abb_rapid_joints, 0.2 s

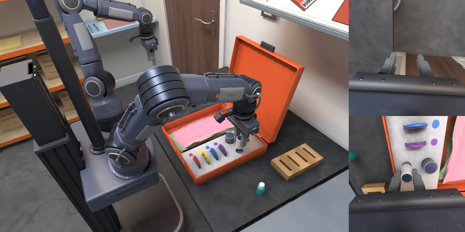R joints 40 21 38 102 -37 64 13, 432 -320 85, 1 0 -100, 1 100 0, 24. L joints -34 0 -42 111 -21 67 0, 352 317 148, 0 0 -100, 0 100 0, 47. Torso joints 422. Base. Camera 28 -776 725, 26 71 -65, 90 -43 -10
T_ROB_R: MoveAbsJ [40.4,21.3,38.3,101.8,-37.0,64.4,13.4], vmax, fine, tool0;
T_ROB_R: g_MoveTo 24.4;
T_ROB_L: MoveAbsJ [-34.2,0.2,-42.4,110.8,-21.3,67.3,-0.2], vmax, fine, tool0;
T_ROB_L: g_MoveTo 47.2;
Set_torso [422.2];
Set_base [0.0,0.0,0.0];

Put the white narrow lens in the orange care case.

T_ROB_R: MoveAbsJ [40.2,22.7,37.4,102.9,-38.3,62.2,14.3], vmax, fine, tool0;
T_ROB_R: g_MoveTo 0.0;
Set_base [0.1,0.1,0.0];
